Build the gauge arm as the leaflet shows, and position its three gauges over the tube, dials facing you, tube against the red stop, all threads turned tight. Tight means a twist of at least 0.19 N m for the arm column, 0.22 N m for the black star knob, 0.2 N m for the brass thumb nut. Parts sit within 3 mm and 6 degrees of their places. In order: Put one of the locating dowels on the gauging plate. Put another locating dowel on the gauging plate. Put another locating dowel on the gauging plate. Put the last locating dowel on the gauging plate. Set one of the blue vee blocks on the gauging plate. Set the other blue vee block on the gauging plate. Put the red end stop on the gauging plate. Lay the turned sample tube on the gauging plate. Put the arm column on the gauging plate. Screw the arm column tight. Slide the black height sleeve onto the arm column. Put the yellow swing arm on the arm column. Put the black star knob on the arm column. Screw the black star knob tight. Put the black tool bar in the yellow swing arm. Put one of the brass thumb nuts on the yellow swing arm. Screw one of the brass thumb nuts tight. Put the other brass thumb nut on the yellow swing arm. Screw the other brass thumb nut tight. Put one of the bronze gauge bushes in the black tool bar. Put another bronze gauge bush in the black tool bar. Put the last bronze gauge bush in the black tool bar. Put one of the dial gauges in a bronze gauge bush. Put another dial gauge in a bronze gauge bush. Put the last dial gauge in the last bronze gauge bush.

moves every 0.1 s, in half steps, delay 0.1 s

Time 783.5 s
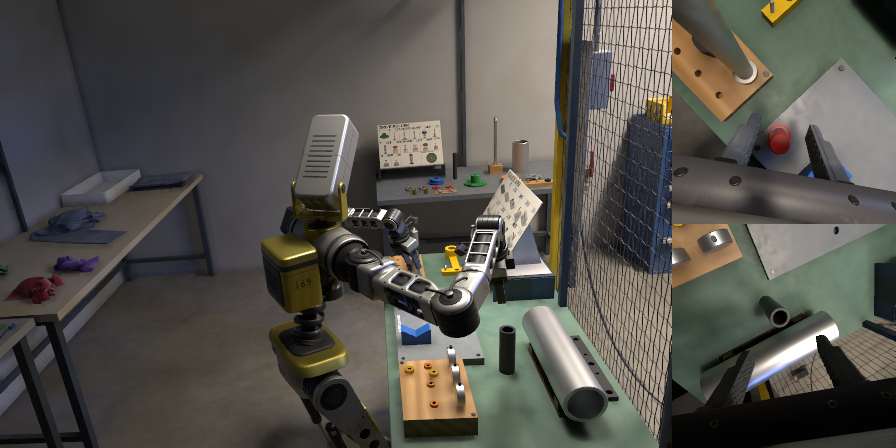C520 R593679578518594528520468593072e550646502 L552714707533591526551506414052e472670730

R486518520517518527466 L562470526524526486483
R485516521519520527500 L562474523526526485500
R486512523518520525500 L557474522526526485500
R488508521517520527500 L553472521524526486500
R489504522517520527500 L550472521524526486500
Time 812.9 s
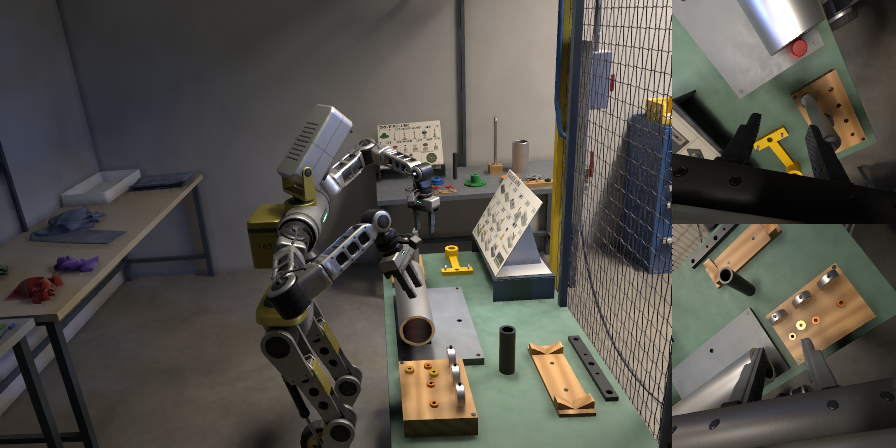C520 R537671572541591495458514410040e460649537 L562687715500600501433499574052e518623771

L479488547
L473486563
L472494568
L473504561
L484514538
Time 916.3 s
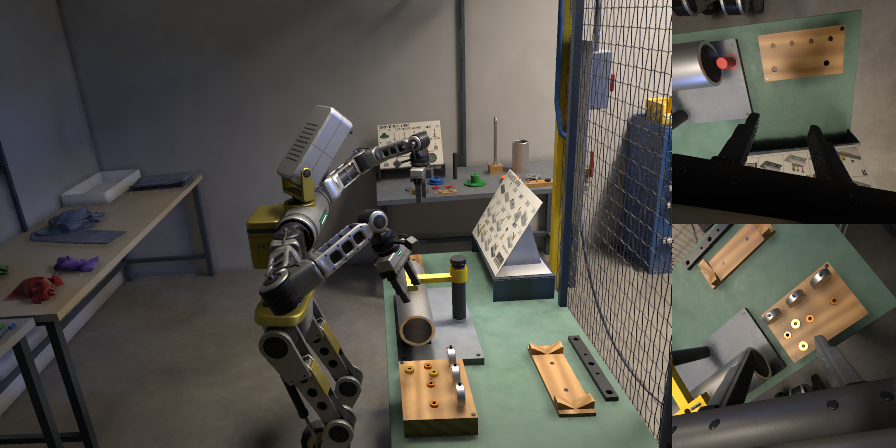C520 R533670569540591494455514412068e454646537 L564665737500600500539500592056e512635781

L500500497 B492501440
B490501433
L501500498 B489501428
R498500499 B489500426
B489501426
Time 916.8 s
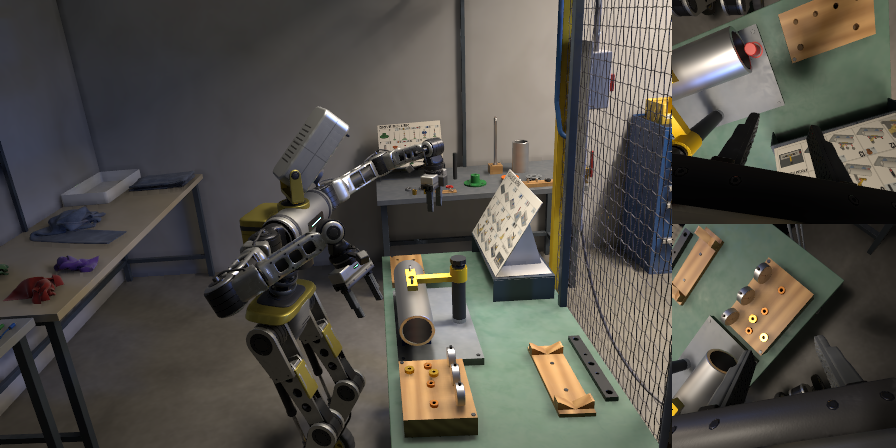C520 R503670553538591485436514425068e418646540 L573665710500600500559500581056e532635764

B490501428
B490501432
B491500439
B493500449
B495500460
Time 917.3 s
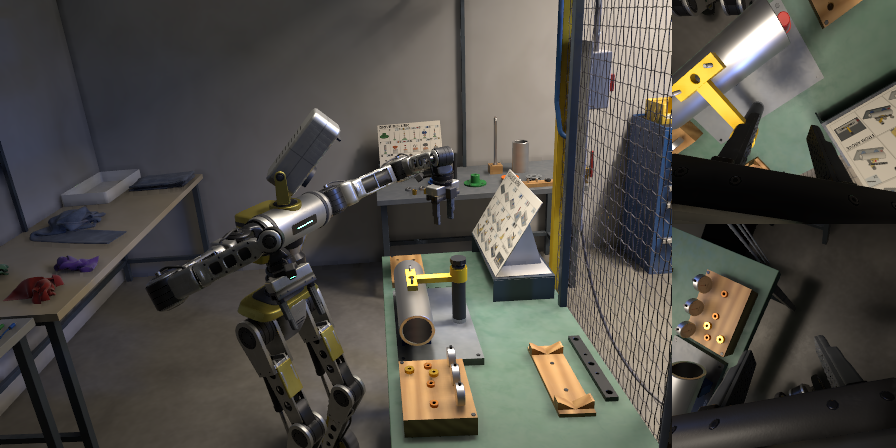C520 R465670544532591475418514444068e380646554 L574665677500600500578500562056e549635740

R504500501 L503502503 B496500472
B497500485
L500500503 B501500492
L500500503 B509500488
B519500475
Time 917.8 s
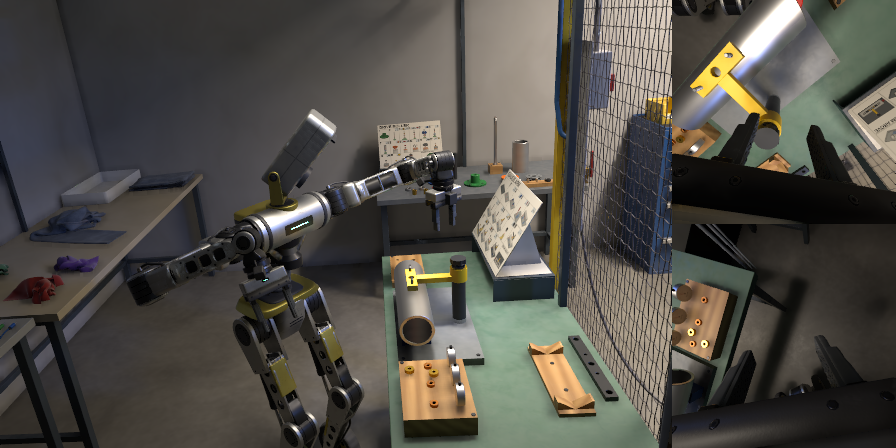C520 R452670543530591472413514452068e368646561 L572665666500600500584500555056e553635731

L501502496 B529499461
L499500494 B538498450
L499500494 B544498441
R498502499 B549497433
B553497428
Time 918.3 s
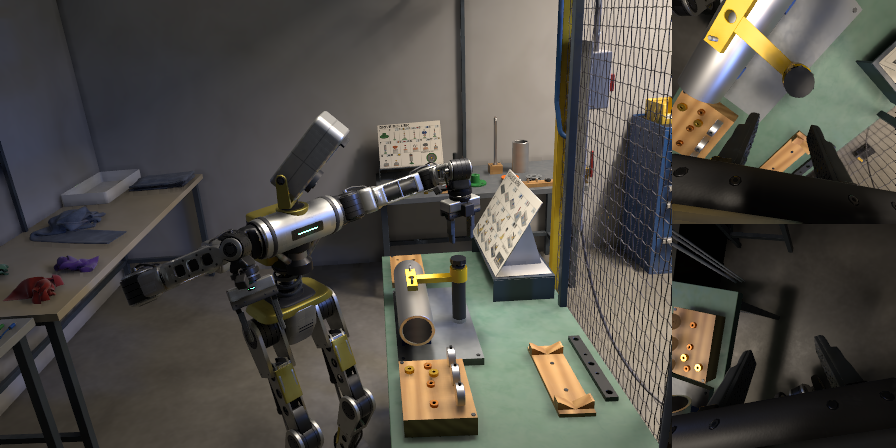C520 R443670530525591468407514466068e363646561 L581665633500600500591500541056e572635700

B555496426
B554496426
B552496429
B548497434
B542498442
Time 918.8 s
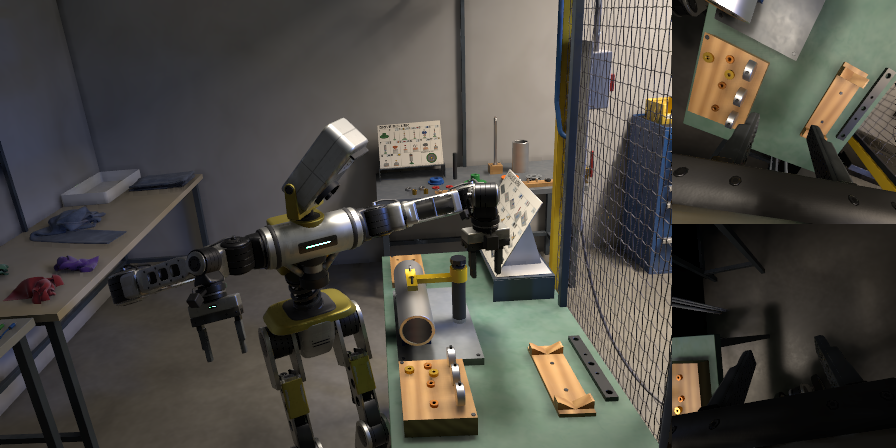C520 R422670512515591462401514493068e354646563 L583665572500600500599500514056e593635639

B535498451
B527499463
R500498500 L500498503 B518499476
L502500504 B508500489
R503498503 L503500505
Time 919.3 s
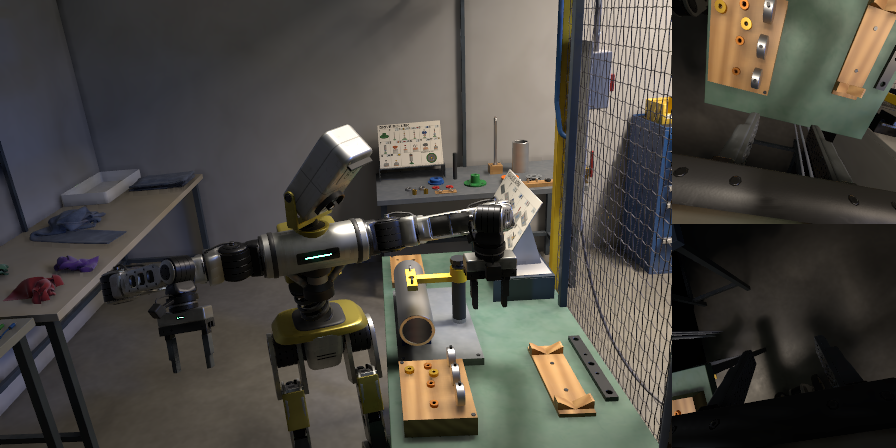C520 R407670503509591461401514510068e348646566 L575665535500600500600500498056e597635600

hold
hold
hold
hold
R500500500
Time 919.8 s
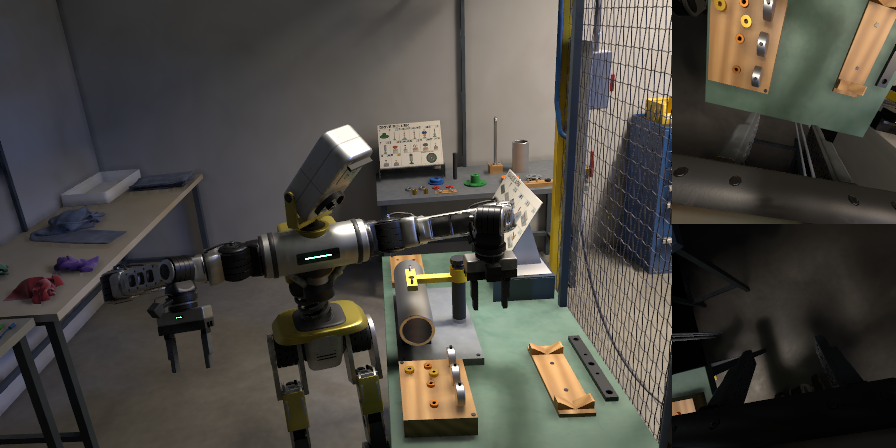C520 R407670503509591460401514510068e349646566 L576665536500600500600500497056e597635600

hold
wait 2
L514508509
L530516517
L552528528
L570538538
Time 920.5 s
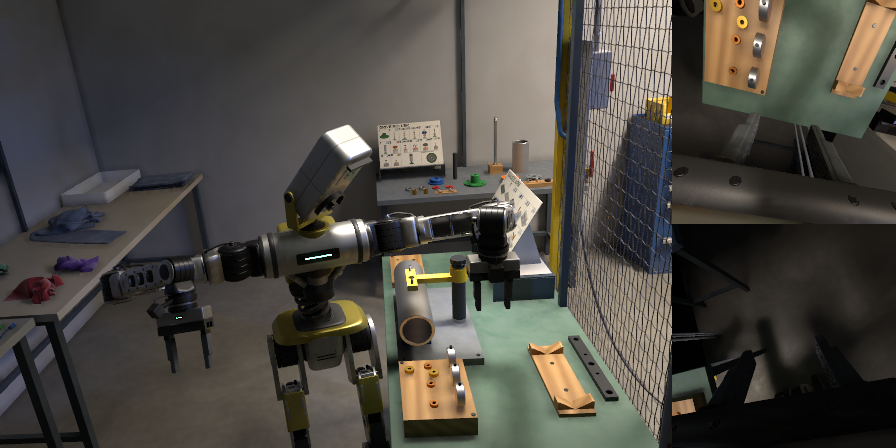C520 R407670503509591460402514510068e349646566 L578667537500600500600500497056e598636603

L581544544
L584546546
L584546546
L584548546
L582552545
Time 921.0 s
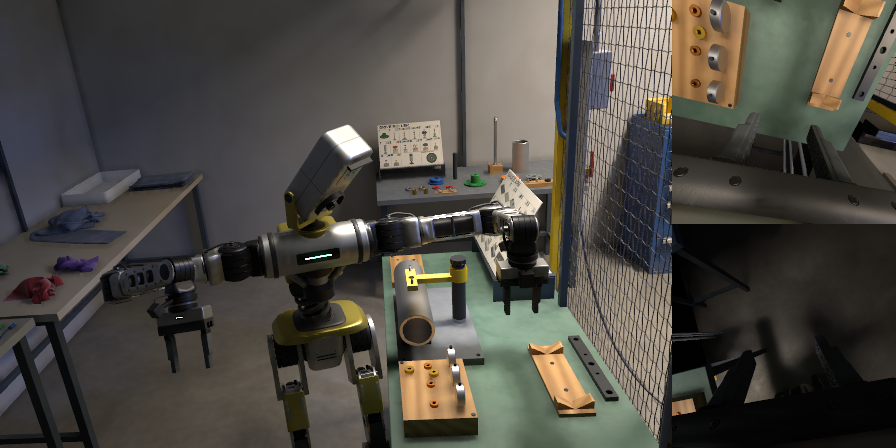C520 R407670503509591460401514510068e349646566 L600679549500600500600500497056e600644618

L579554543
L578558541
L575562542
L570568541
L570570538
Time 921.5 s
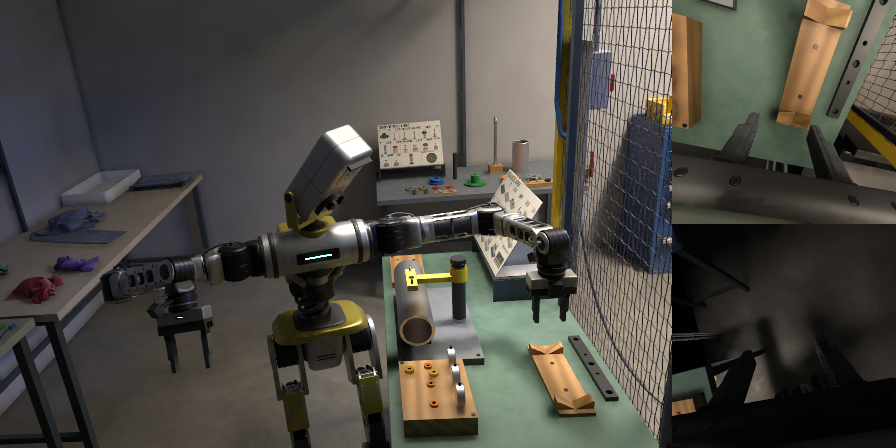C520 R407670503509591460402514510068e349646566 L621694561500600500600500497056e600648629

L569572536
L566574537
L564576535
L566574534
L564574535
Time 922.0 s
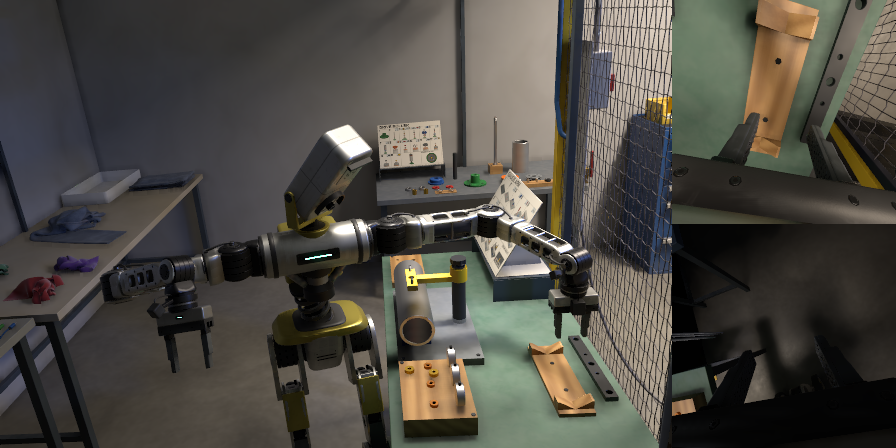C520 R407670503509591460401514510068e349646566 L638712570500600500600500497056e599649630

L563576534
L560578532
L551576527e500524438
L531562516e498526443
L515542504
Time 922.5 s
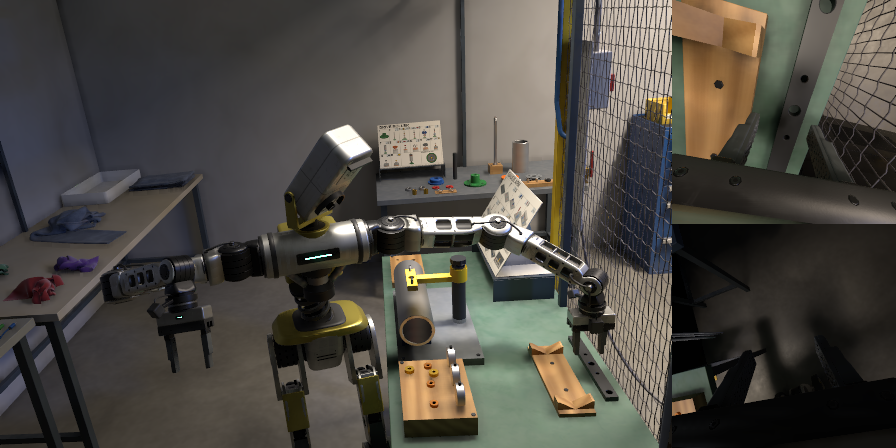C520 R407670503509591460401514510068e349646566 L655734580500600500600500497056e600654617

L503522503
L502506501
hold
hold
L501512496500504500500
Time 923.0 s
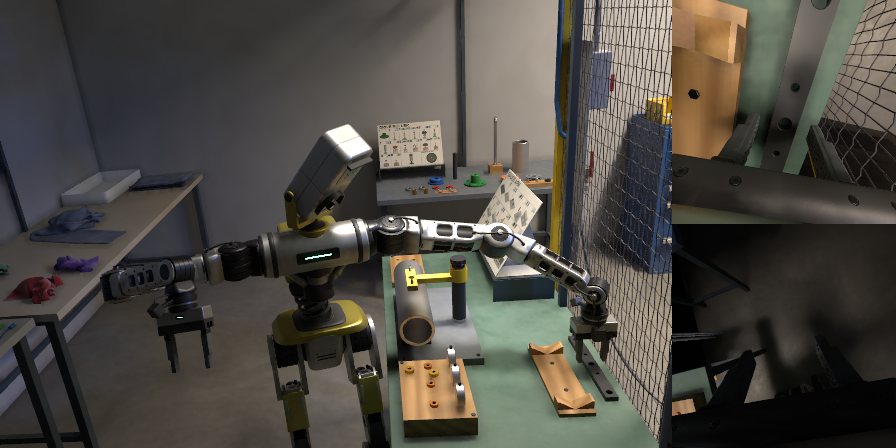C520 R407670503509591460401514510068e348646566 L658741582500600500600500497056e600657612

L501524496
L500526497502502501500
L500520500
L500512500
hold
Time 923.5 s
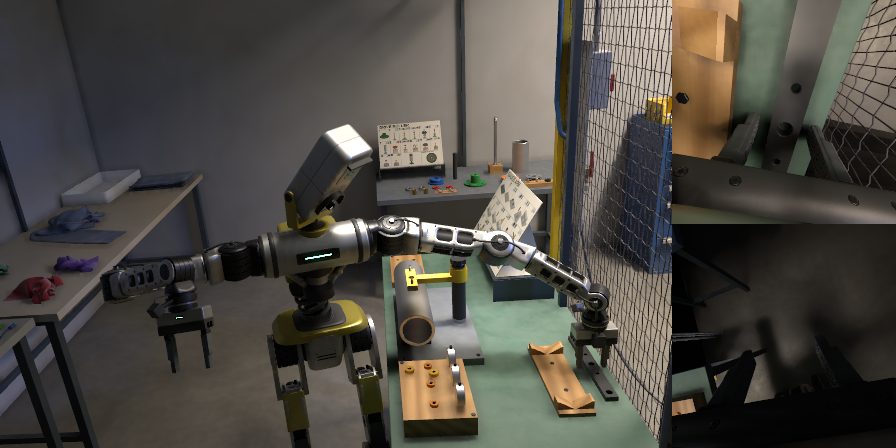C520 R407670503509591460401514510068e348646566 L658746581500600500600500495056e598661608

hold
hold
L502498501
L502498501498500499463
hold
hold
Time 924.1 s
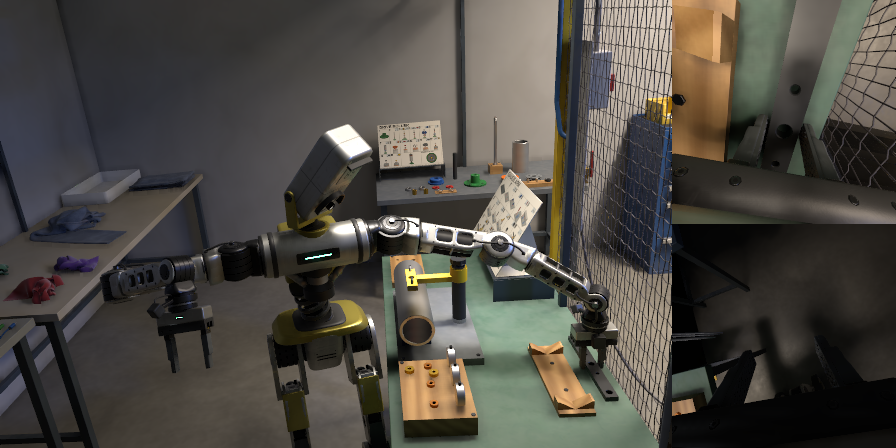C520 R407670503509591460401514510068e348646566 L658747581500600500600500495032e598662608

hold
L502498501
L499484502500502500500
L494466498
L478446489497504497500
L461434481497508497500
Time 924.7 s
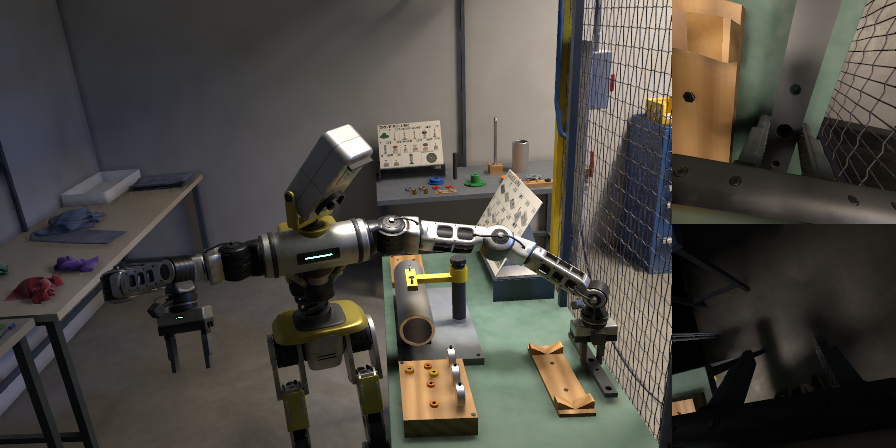C520 R407670503509591460401514510068e349646566 L657742581501600500600499494032e599658611

L444430474495510496500
L430432468495512496500
L426434464495516493500
L424436463494520492500
L423436462492522494500
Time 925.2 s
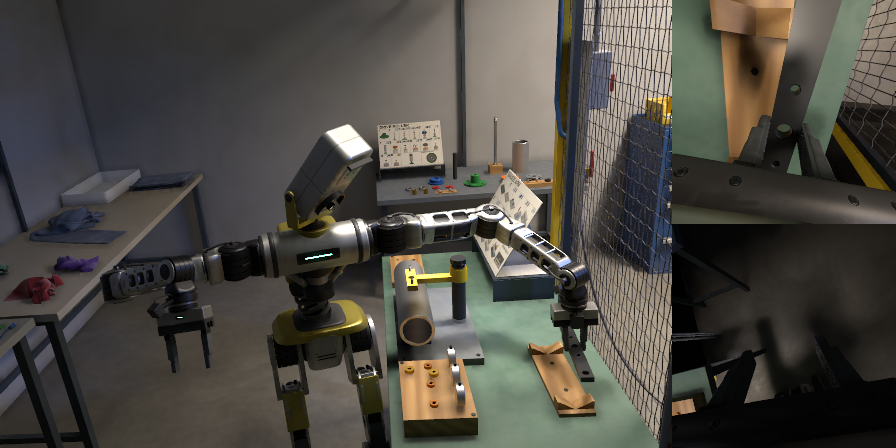C520 R407670503509591460401514510068e349646566 L643726574505600496599494484032e599650632

L421436460490524494500
L421436460490526494500e491506526
L421436460489528491500e492510519
L421436460488530493500
L421438460488530493500
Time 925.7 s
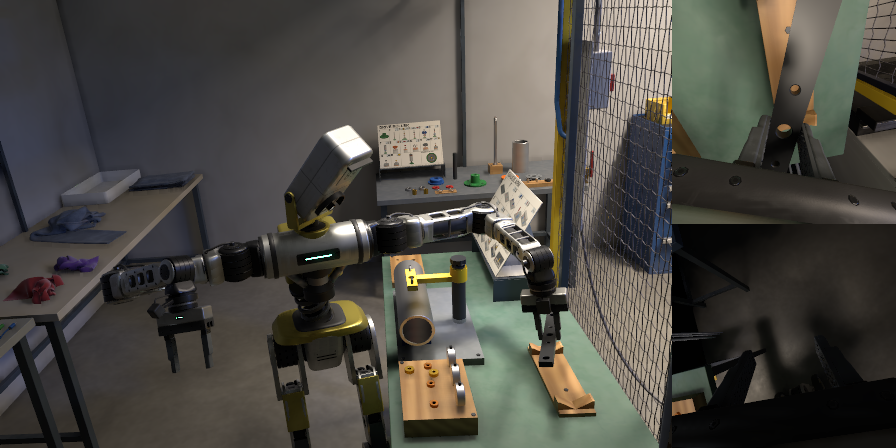C520 R407670503509591461401514510068e349646566 L622708563512598485591483463032e597650641

L421438460487528494500
L421436460487528494500
L420436462488526495500
L420436462490522497500
L420436462490520497500
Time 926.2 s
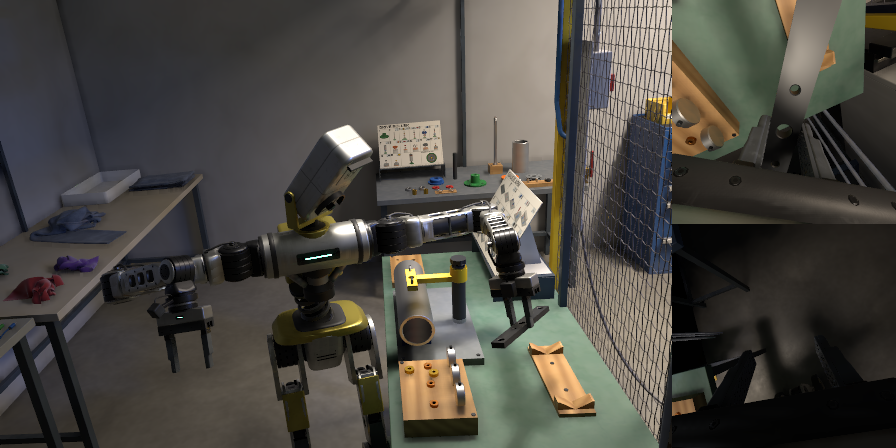C520 R407670503509591460401514510068e349646566 L600691553512595471577472443032e597650640

L421438463491518498500
L423438464493514499500
L426440464493512499500
L439452470496508499500
L459466481496506499500
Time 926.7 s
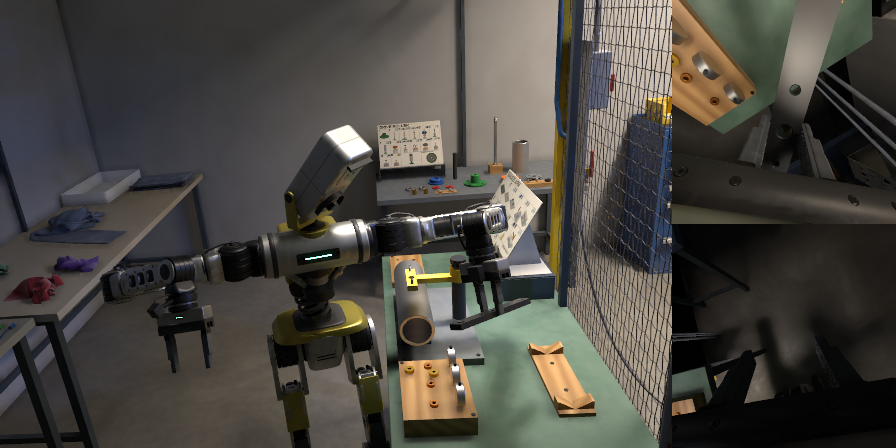C520 R407670503509591460401514510068e349646566 L578673541509592461567465434032e600646627

L478480492
L491492498
L498498499
hold
hold
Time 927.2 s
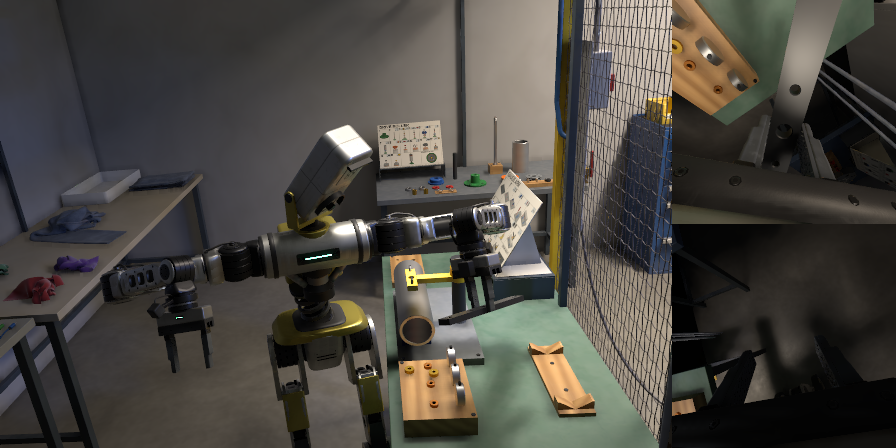C520 R407670503509591460401514510068e349646566 L573670540509591460565464433032e600644622

hold
B500500501
B498500505
B496500511
B494500519
B491500526
L502498501 B489500534
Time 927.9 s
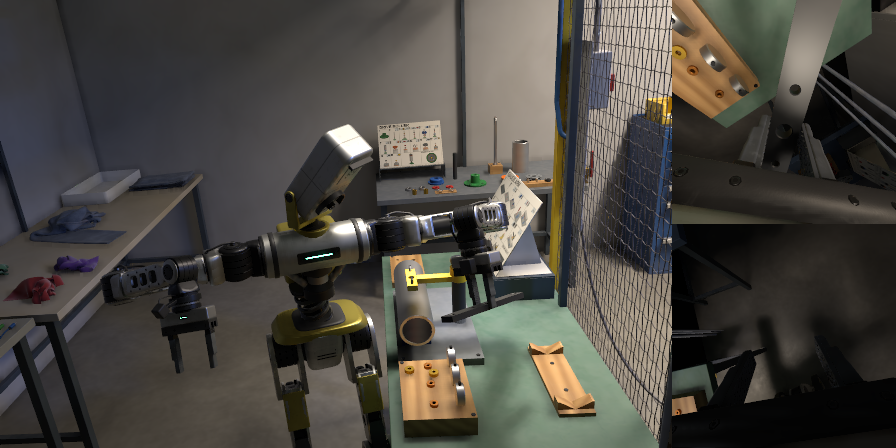C520 R411670503510591461401514507068e350646563 L575670544510591460567464435032e600644627

R502500501 B487499540
L500498503 B485499546
R500500500 B483499552
B481499558
R502498501 L500498503 B479499563
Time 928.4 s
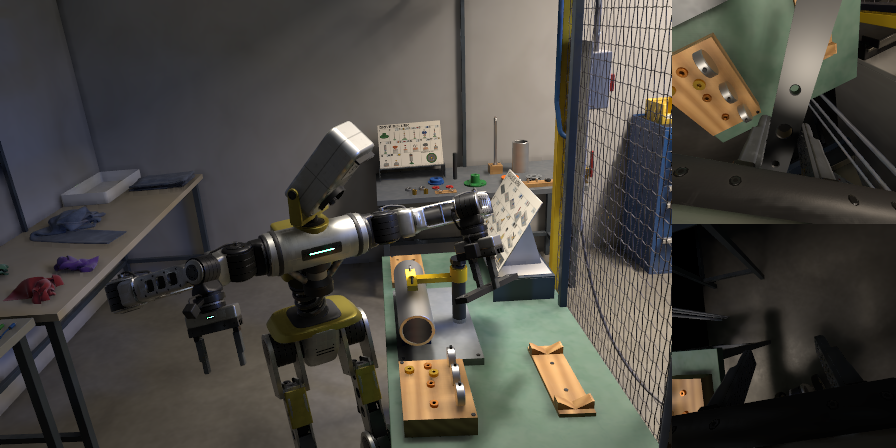C520 R428670502516591463401514491068e358646552 L584670570516591462577464447032e594644656

B478499568
R500500500 B476499572
B475498575
B474498577
B474498580
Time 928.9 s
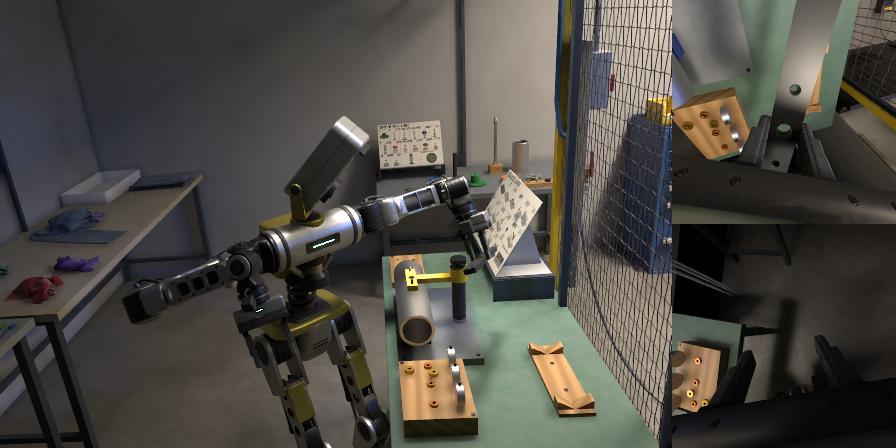C520 R456670507525591468407514466068e375646537 L588670614525591468588464469032e576644699

R500500500 L500498500 B474498582
B473498583
B472498583
B473498583
B473498582
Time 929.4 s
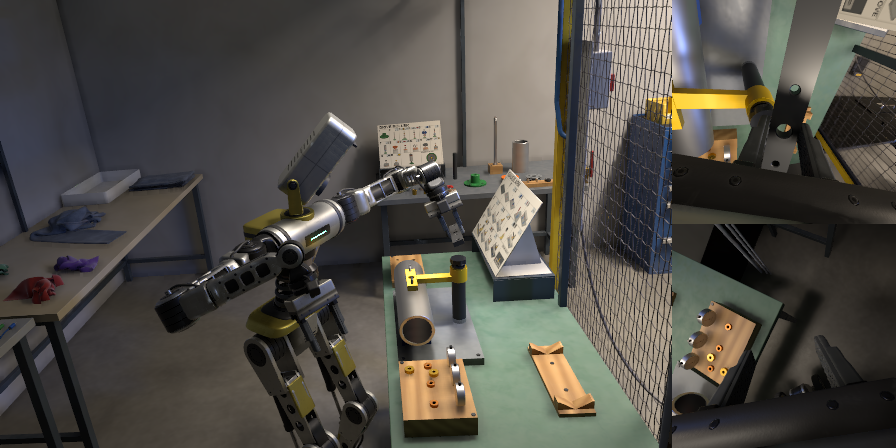C520 R485670522534591478422514439068e400646526 L579670664534591477593464498032e540644742

B474498581
B474498578
B475498575
B476498572
B478498568
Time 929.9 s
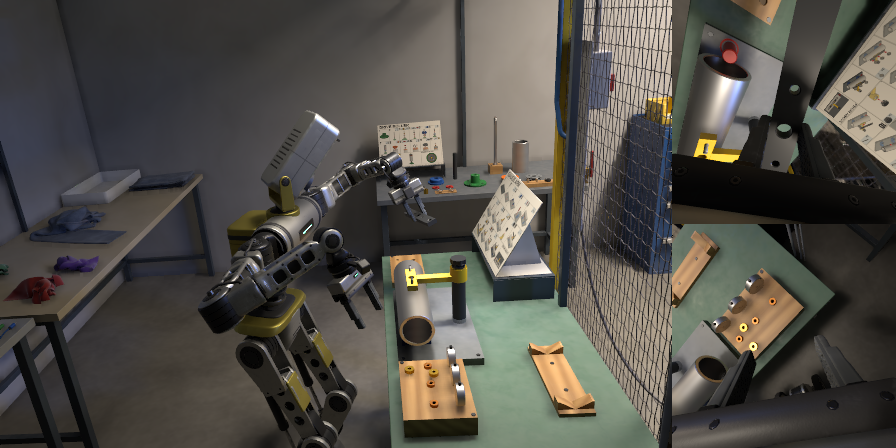C520 R506670542538591488442514420068e426646523 L558670705539591487591464523032e495644771

B480499563
B481499558
B483499553
R498500499 B485499547
B487500541
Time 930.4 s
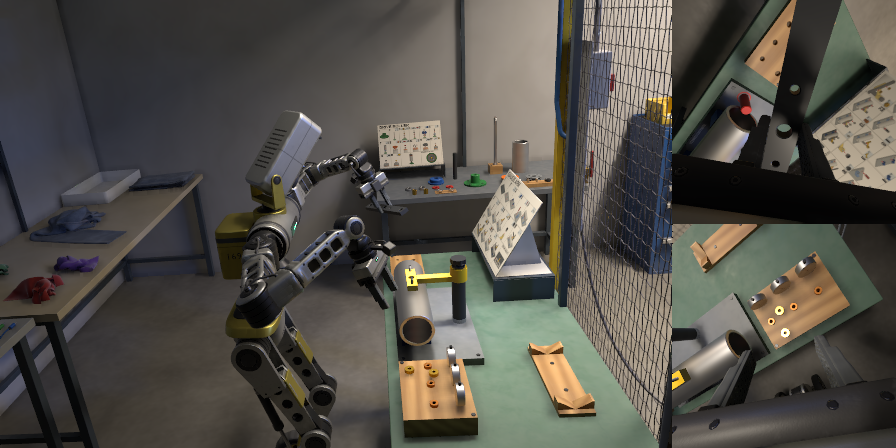C520 R521670566540591498465514407068e446646525 L528670737541591498581464546032e455644783

L501498498 B489500534
R498500499 B491500527
B493500519
L501498498 B496500512
R500500497 L503498497 B498500505
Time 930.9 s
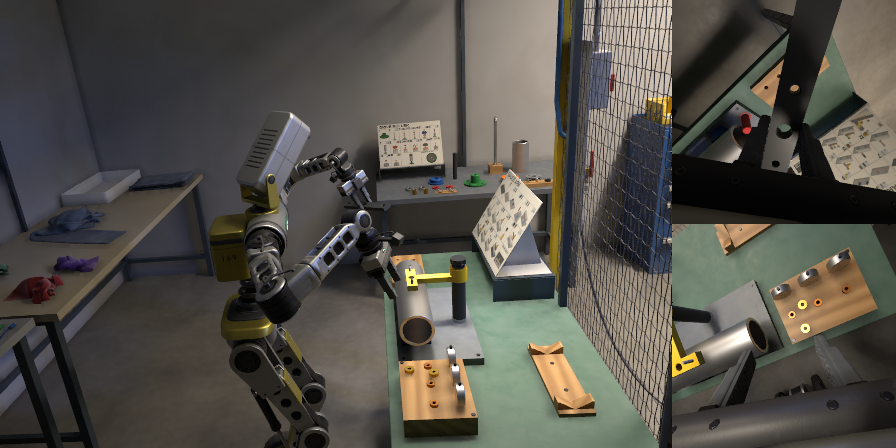C520 R525670578540591503476514404068e455646529 L512670748541591503575464555032e434644786

hold
hold
hold
hold
L504502483500502500500
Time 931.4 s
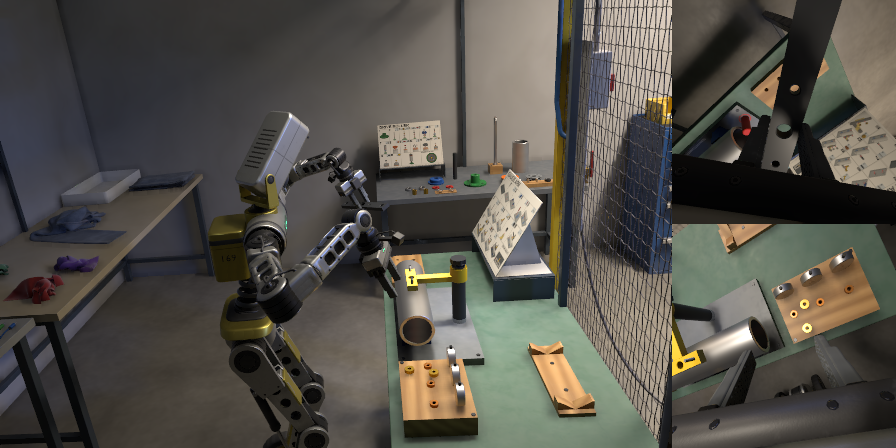C520 R525670579540591503477514404068e455646529 L511670748541591503575464556032e433644786

L512504461500504503500
L522510433501506506500
L529514412499510507500
L531516398499514507500
L530516395499518510500
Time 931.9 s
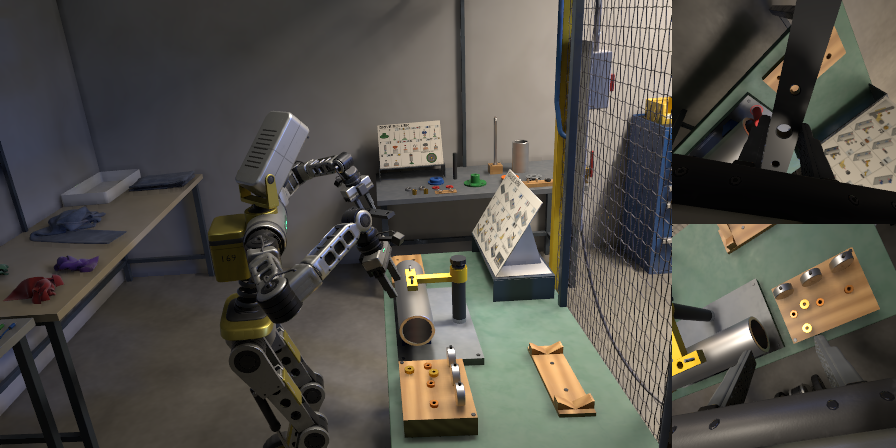C520 R525670579540591503477514404068e455646529 L516673732537593501580468551032e446642783

L530518395500522513500e598480451
L530518395500524513500e596484442
L530516395501526514500e593488432
L530516395502528517500e588492425
L532516396504528517500e583494416
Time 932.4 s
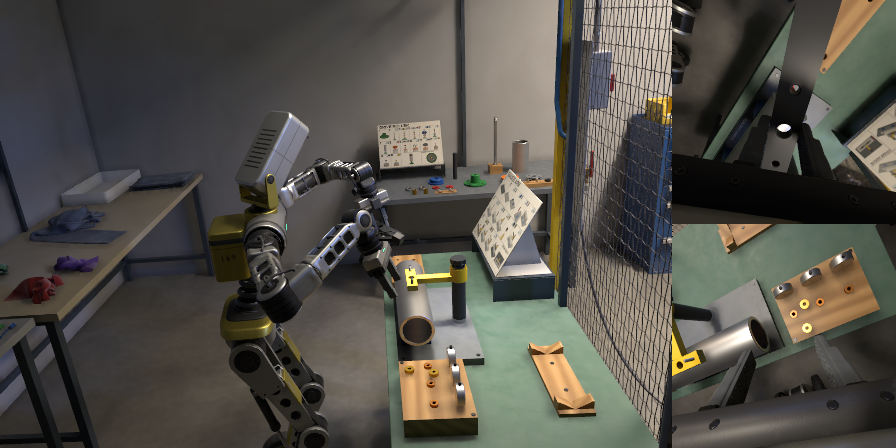C520 R525670579540591503477514404068e455646529 L525678704523597495592479532032e473638769

L529518397504528517500e577498408
L529518397506528515500e568498400
L531516398507526514500
L532516399507522511500
L532516399504518508500
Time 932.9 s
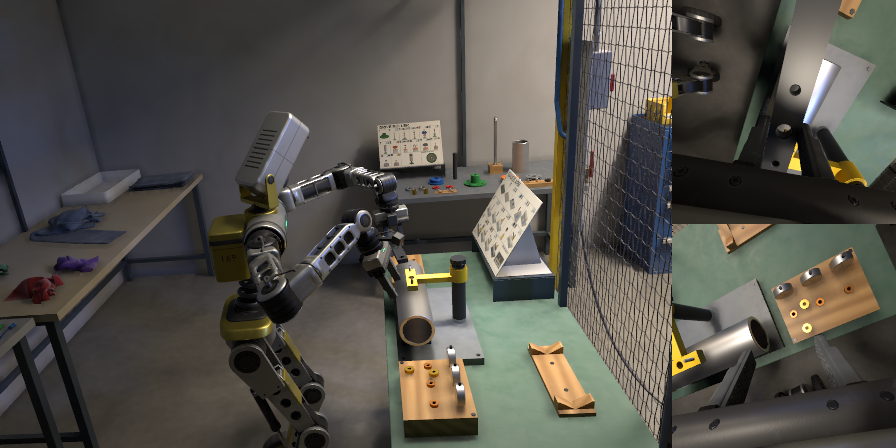C520 R525670579540591503477514404068e455646529 L533684675507600497600494507032e493637743

L532516402502514507500
L530514408503512505500
L523510428503508503500
L517506454502504501500
L511502481
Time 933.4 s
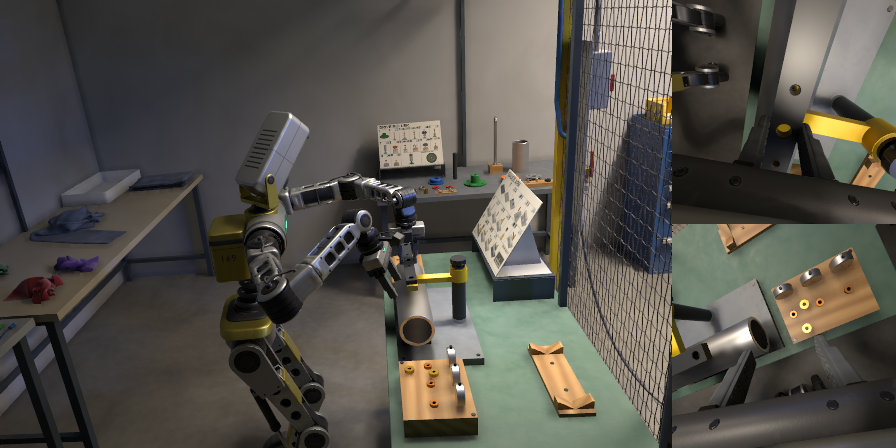C520 R525670579540591503477514404068e455646529 L541688651500600500600500495032e500639713

L504498495
hold
hold
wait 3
L502498501
hold
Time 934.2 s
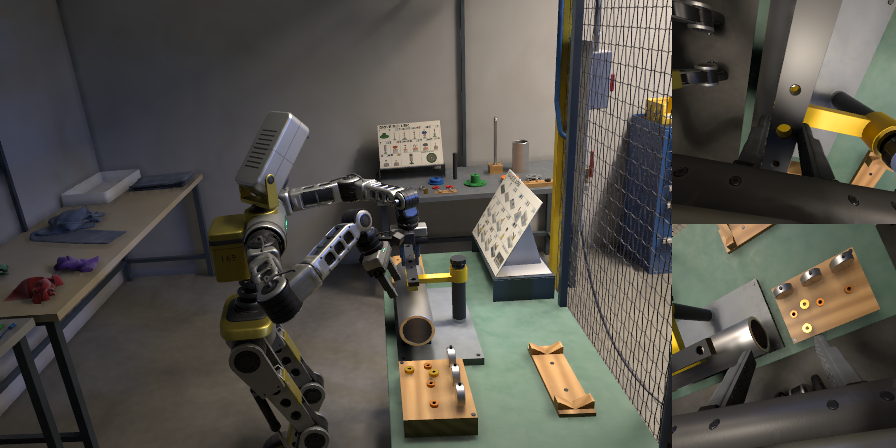C520 R525670579540591503477514404068e455646529 L542688650500600500600500495032e500639709

hold
hold
L497512497
L497526497502500501500
L498532499
L498532499
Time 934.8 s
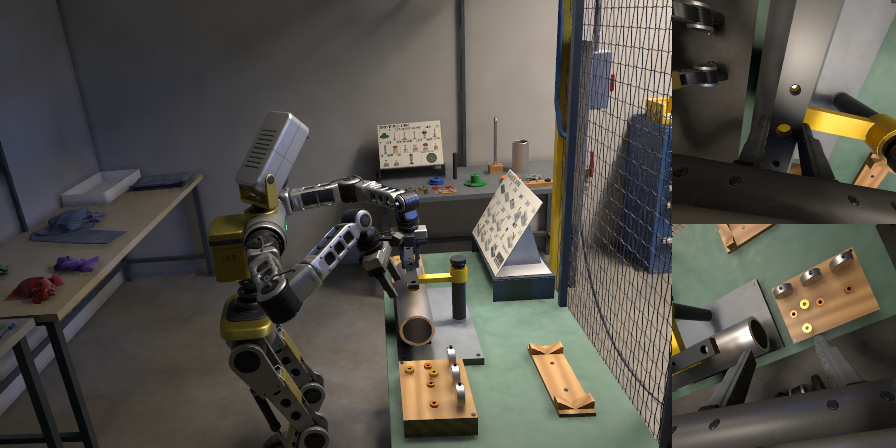C520 R525670579540591503477514404068e455646529 L542691650500600500600500495032e501641709

L498530499
L499526502
L499516502
hold
hold
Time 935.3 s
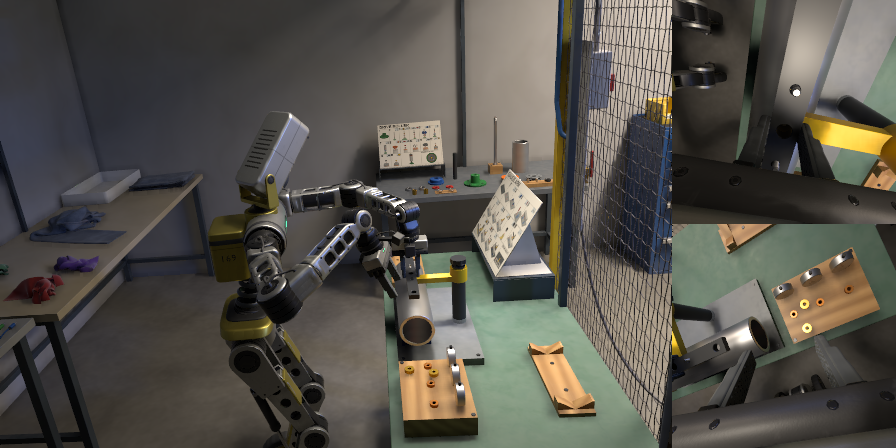C520 R525670579540591503477514404068e455646529 L542698650500600500600500495032e501644709

L500504500500500500524
hold
hold
hold
hold
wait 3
